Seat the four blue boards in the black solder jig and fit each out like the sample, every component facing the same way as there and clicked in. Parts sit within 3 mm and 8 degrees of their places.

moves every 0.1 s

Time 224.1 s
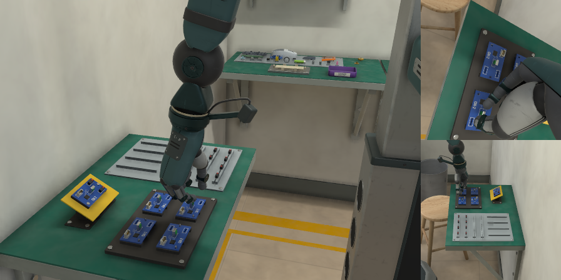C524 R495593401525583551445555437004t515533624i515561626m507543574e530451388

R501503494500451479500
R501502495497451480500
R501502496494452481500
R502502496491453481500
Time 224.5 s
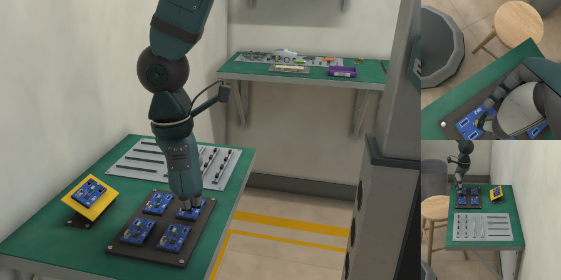C524 R495594399508581558514557419004t515533624i515561626m507543574e526457386

R501501497488454481500
R500501498484455482500
R500501499481457482500
R499501499478459482500
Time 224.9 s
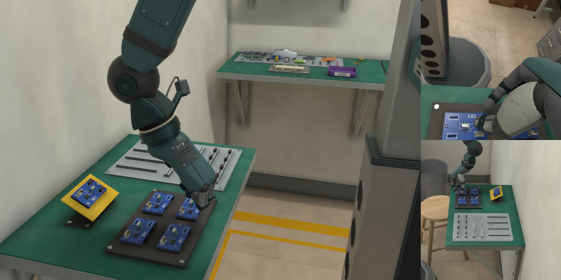C524 R495594398499592539574527438004t515533624i515561626m507543574e522465385

R499501498477463484500
R499501498480471487500
R499501499485481491500
R499501499492490496500
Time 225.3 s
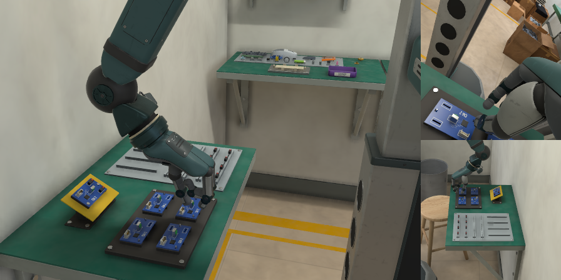C524 R494595397505599513594500466004t515533624i515561626m507543574e519474387

hold
hold
hold
R500500500500500500500 B499500500
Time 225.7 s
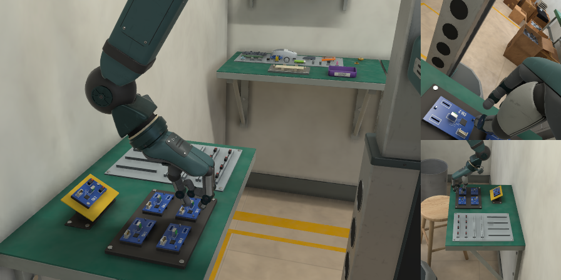C524 R494595396505599512595500468004t515533624i515561626m507543574e518474387

B492500500
B479500500
B464500500
B451500499
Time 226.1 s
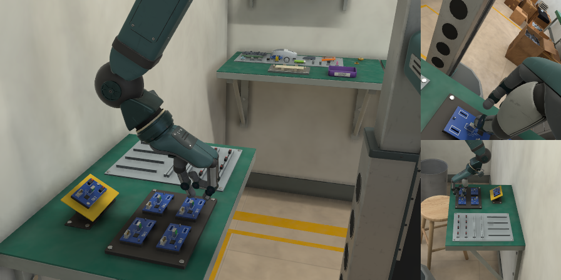C524 R497595406505599513595499468004t515533624i515561626m507543574e520474394

B443500499
B439500499
B440500499
B445500499
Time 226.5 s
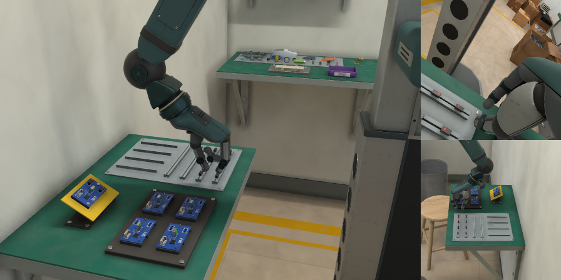C524 R503595431505599512595499467004t515533624i515561626m507543574e527474418

B455500499
B468500500
B483500500
hold
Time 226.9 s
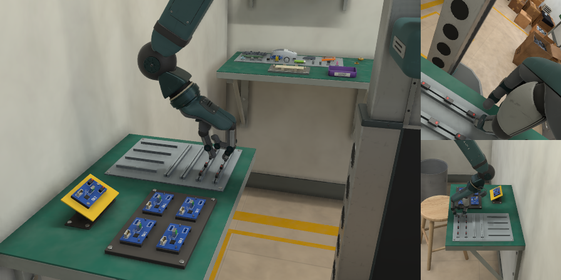C524 R506595443505599512594499467004t515533624i515561626m507543574e530474433

hold
hold
hold
R501501501
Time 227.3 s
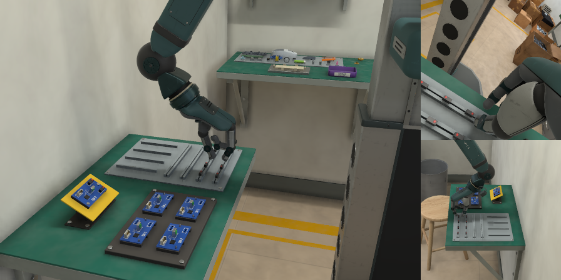C524 R506595442505599512594499467004t515533624i515561626m507543574e530474432

R504507505499500500500
R507513509497499501500
R506514507
R502512503
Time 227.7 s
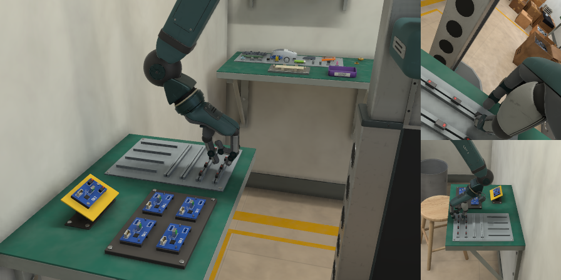C524 R508600445504599510595499468004t515533624i515561626m507543574e530477435

R500508499
R500506499
hold
hold
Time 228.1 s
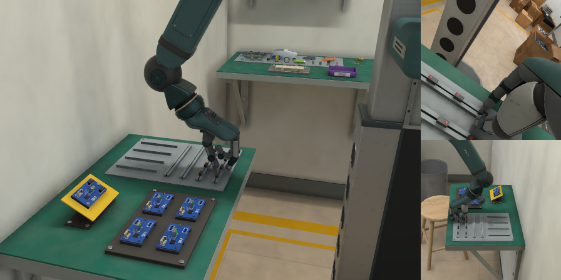C524 R508602444504599510595499468004t515533624i515561626m507543574e529479435

hold
Rt500505500i501495500
hold
Rt500505500i501494500
Rt500505500i500494500
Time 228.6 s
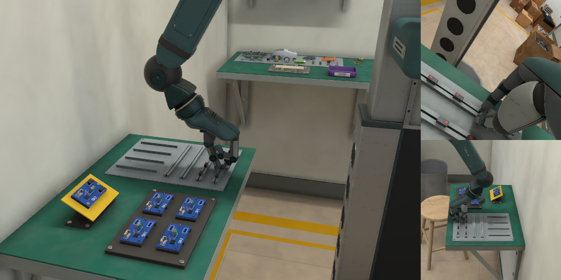C524 R508602444504599510595499468000t515537625i516556626m507543574e529479435

Rt500503500
Rt500502499i500498499m499500499
Ri500498499m500500498
Ri500499499
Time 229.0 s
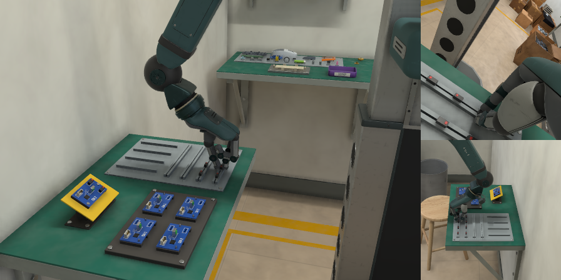C524 R508602444504599510595499468000t515536625i516553626m506543573e529479435

Ri500500499m500500498
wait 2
R500499501
R500498500
R500497500
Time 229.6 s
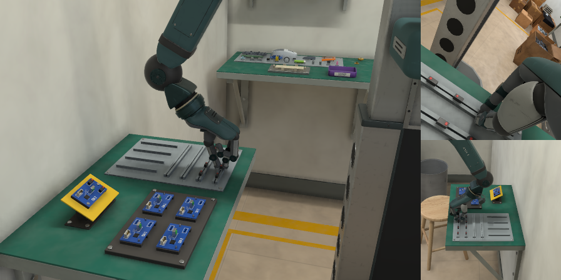C524 R508602444504599510595499468000t515536625i516553626m506543571e529478435

R500496500
R500493500
R500491500
R500487500
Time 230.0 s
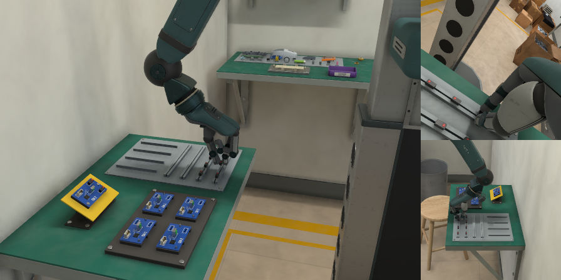C524 R508599444504599510595500468000t515535625i516553626m506543571e530476435

R500486500501501500500
R498490499506506502500
R495496497512513505500
R492500495519524509500
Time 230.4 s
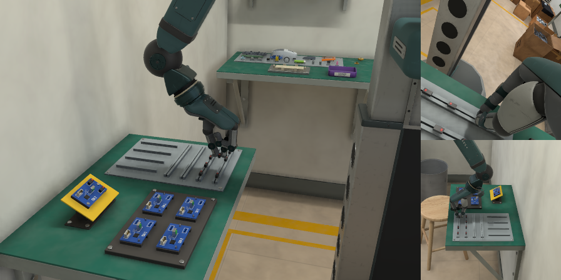C524 R507595444502599515593504462000t515535625i516553626m506543571e531471434

R489501493524533512500
R486501493524539515500
R485501494522542516500
R485501496519544517500
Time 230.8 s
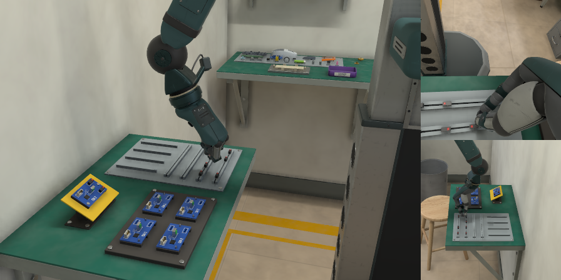C524 R501595442502587549555540427000t515535625i516552626m506543571e532466429

R485501497515546517500
R485500498512547518500
R484500498509548518500
R485500499505549518500
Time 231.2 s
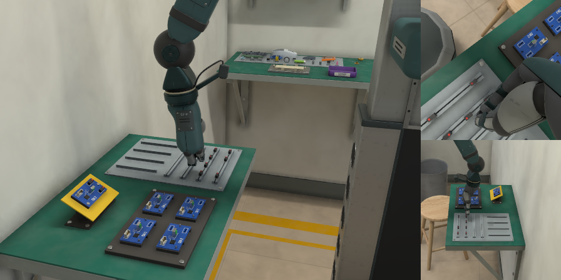C524 R496595441519579558488561421000t515535625i516552626m506543571e534463428

R485499500502550519500
R485499500499551519500
R485498499496551520500
R486499499493550520500
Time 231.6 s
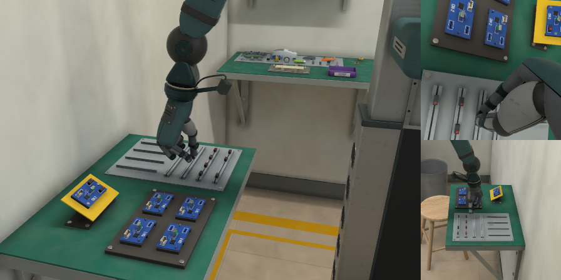C524 R490595440533587538425548455000t515535625i516552626m506543571e536459430

R487499500490549521500
R488499500487548521500
R490499500484545521500
R492499500486535518500
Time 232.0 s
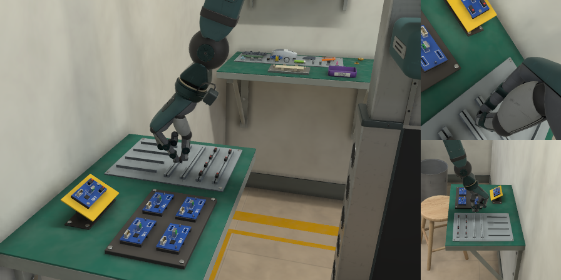C524 R484595439519598501402518511000t515535625i516552626m506543571e538457433

R495500501489524513500
R497500501494513507500
hold
hold
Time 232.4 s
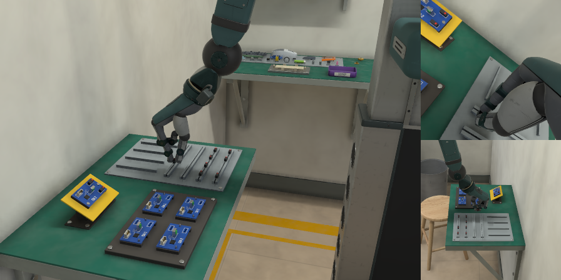C524 R482595439505599488406509532000t515535625i516552626m506543571e537457433

hold
B504500500
B514500500
B529500499
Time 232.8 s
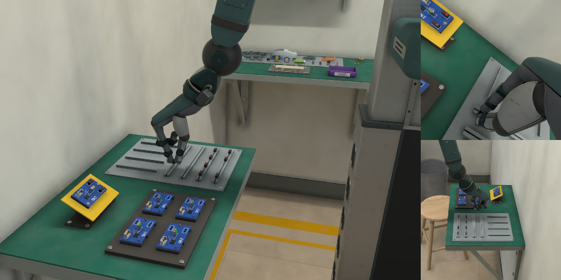C524 R482595438505599488406509532000t515535625i516552626m506543571e537458431

B544500499
B554500499
B560500500
R501500500 B560500500
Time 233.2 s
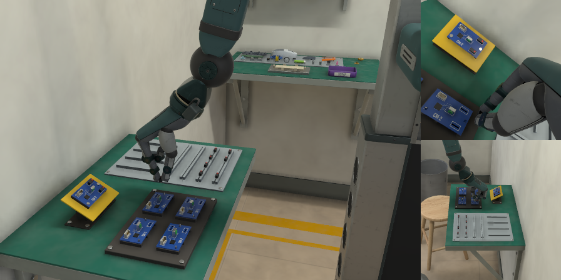C524 R477595420505599488406509532000t515535625i516552626m506543571e531458411

B555500499
R500500500 B546500499
B533500499
B518500500
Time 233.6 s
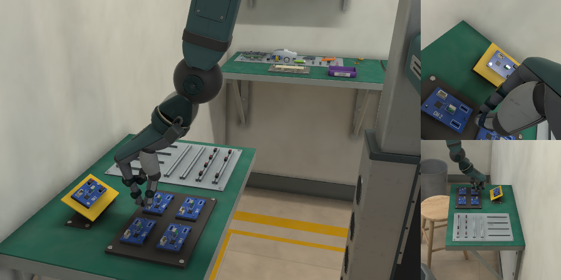C524 R471595397505599489406509533000t515535625i516552626m506543571e526458392

hold
hold
hold
hold
